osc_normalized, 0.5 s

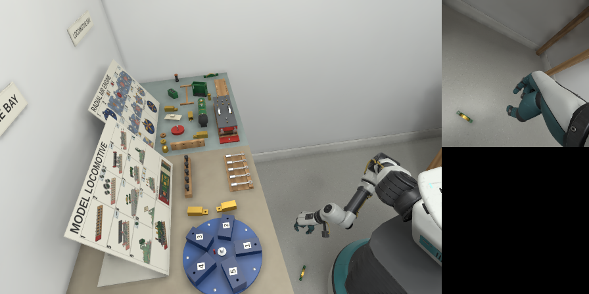R 277 -385 350, 0 0 -100, 71 -70 0, 19, tips 15 23 124, 16 70 125, 6 44 75, -10 40 66, -21 39 60. Base. Camera 828 88 1553, -24 -70 -67, -92 39 -8

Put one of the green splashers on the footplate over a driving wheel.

[-0.001, -0.002, -0.002, 0.000, 0.000, 0.000, 0.61, 0.000, 0.000, 0.000, 0.000, 0.000, 0.000, 0.000, 0.000, 0.000, 0.000, 0.000, 0.000, 0.000, 0.000, 0.000, 0.127, 0.178, -0.016]
